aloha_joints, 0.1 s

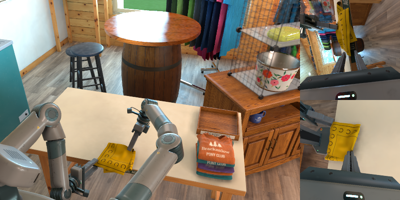R joints 97 25 -103 58 -54 89 -56, 700 -154 27, -29 32 -90, 95 0 -31, 3. L joints 107 -10 -146 134 -164 106 70, 571 -5 -4, 95 -17 -25, -26 1 -97, 35. Torso joints 529. Base. Camera -330 -479 1045, 82 18 -55, 23 -97 2
[1.873, -0.173, -2.556, 2.339, -2.860, 1.845, 1.223, 0.27, 1.698, 0.430, -1.801, 1.021, -0.943, 1.561, -0.971, 0.02, 0.529, 0.000, 0.000, 0.000]

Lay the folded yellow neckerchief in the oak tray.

[1.874, -0.169, -2.553, 2.340, -2.861, 1.841, 1.225, 0.19, 1.698, 0.430, -1.801, 1.020, -0.943, 1.561, -0.972, 0.00, 0.529, 0.000, 0.000, 0.000]
